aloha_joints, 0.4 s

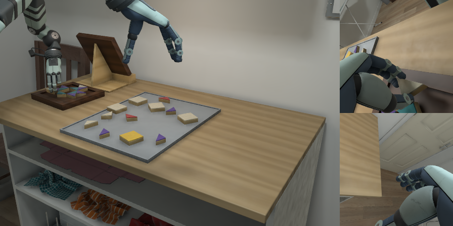R joints 157 46 55 108 72 -16 -31, 480 -250 337, 0 0 -100, 100 0 0, 81, tips 13 -10 103, 18 89 104, 3 90 105, -11 90 102. L joints 134 41 -60 94 -64 -53 -118, 260 481 61, 0 1 -100, 1 100 1, 22, tips 12 -22 105, 21 -57 106, 5 -55 105, -8 -35 50. Torso joints 686. Base. Camera 318 -913 499, 27 88 -38, 96 -29 0
[2.334, 0.718, -1.053, 1.635, -1.116, -0.923, -2.055, 0.27, 0.012, -0.022, 0.105, 0.021, -0.057, 0.106, 0.005, -0.055, 0.105, -0.008, -0.035, 0.050, 2.747, 0.804, 0.960, 1.893, 1.256, -0.273, -0.549, 1.00, 0.013, -0.010, 0.103, 0.018, 0.089, 0.104, 0.003, 0.090, 0.105, -0.011, 0.090, 0.102, 0.686, 0.000, 0.000, 0.000]

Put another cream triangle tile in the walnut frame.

[2.309, 0.741, -1.022, 1.606, -1.110, -0.939, -2.049, 0.09, 0.013, -0.028, 0.104, 0.020, -0.053, 0.105, 0.005, -0.054, 0.105, -0.008, -0.034, 0.051, 2.747, 0.804, 0.960, 1.893, 1.256, -0.274, -0.549, 1.00, 0.013, -0.010, 0.103, 0.018, 0.089, 0.104, 0.003, 0.090, 0.105, -0.011, 0.090, 0.102, 0.686, 0.000, 0.000, 0.000]
